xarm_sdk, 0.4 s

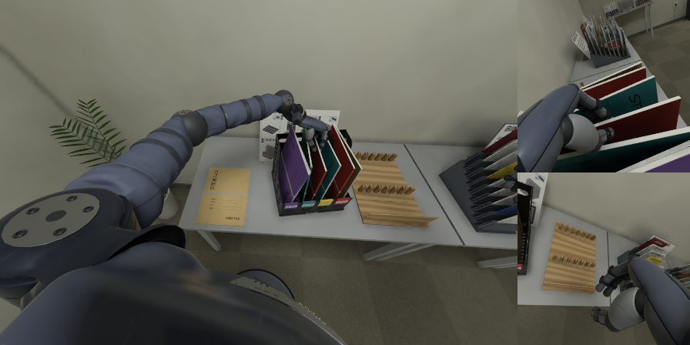R 513 -383 1247, -9 0 -100, 99 -5 -9, 22, tips 15 28 124, 23 65 125, 6 65 125, -10 40 66, -22 39 60. L 629 30 1080, -18 -32 -93, -55 81 -18, 0, tips 15 -38 124, 25 -53 126, 7 -54 126, -10 -43 56, -22 -42 50. Base. Head 26 54. Camera 116 31 1565, 52 25 -81, 43 -90 0
right.set_servo_cartesian([513.0, -382.5, 1246.9, -175.1, 0.3, 87.0])
right.set_gripper_position(196)
right.move_thumb(14.7, 28.1, 124.5)
right.move_index(23.5, 64.9, 125.2)
right.move_middle(6.3, 65.5, 125.4)
right.move_ring(-9.7, 39.7, 66.4)
right.move_little(-21.6, 39.1, 59.6)
left.set_servo_cartesian([629.3, 30.2, 1079.9, -169.2, -18.7, -149.2])
left.set_gripper_position(4)
left.move_thumb(15.3, -38.1, 124.1)
left.move_index(24.9, -53.0, 125.9)
left.move_middle(6.5, -54.1, 125.6)
left.move_ring(-10.0, -42.9, 56.0)
left.move_little(-22.0, -42.0, 50.5)
base.move(0.0, 0.0, 0.0)
head.move(25.7, 54.4)

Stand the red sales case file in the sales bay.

right.set_servo_cartesian([513.0, -382.0, 1247.2, -175.1, 0.3, 87.0])
right.set_gripper_position(195)
right.move_thumb(14.6, 28.2, 124.5)
right.move_ring(-9.7, 39.6, 66.1)
right.move_little(-21.3, 39.2, 59.1)
left.set_servo_cartesian([629.7, 30.9, 1078.5, -169.0, -18.7, -149.2])
left.set_gripper_position(60)
left.move_thumb(15.6, -34.0, 124.4)
left.move_index(25.0, -56.8, 126.1)
left.move_middle(6.8, -57.8, 126.0)
left.move_ring(-10.2, -42.3, 55.9)
left.move_little(-21.3, -41.2, 50.7)
head.move(25.8, 54.5)
